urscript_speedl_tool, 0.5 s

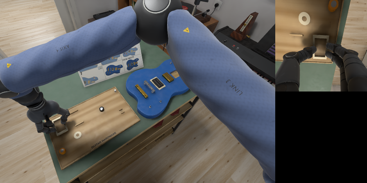R -351 655 273, 0 100 0, -82 0 -57, 28, tips 0 -26 177, 15 25 178, -15 25 178. Base. Camera 699, 4 81 59, 100 -5 0

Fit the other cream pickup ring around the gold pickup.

speedl(in_tool([0.005, -0.051, -0.058, 0.00, 0.00, 0.00]), a=5)
rq_move(233)
set_thumb([0.000, 0.000, 0.000])
set_index([0.000, 0.000, 0.000])
set_middle([0.000, 0.000, 0.000])
set_base([0.000, 0.000, 0.000])
